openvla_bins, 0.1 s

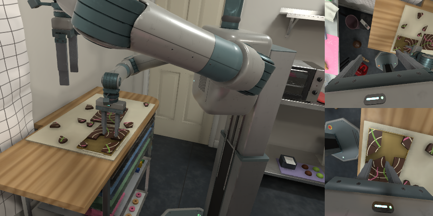R -248 117 1126, -11 91 40, -98 -17 14, 49. L -286 -104 726, -10 91 40, -14 -41 90, 128. Base. Camera 634, 10 -91 -40

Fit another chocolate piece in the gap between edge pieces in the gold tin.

131 130 126 128 127 127 90 128 128 128 128 128 128 255 128 128 128
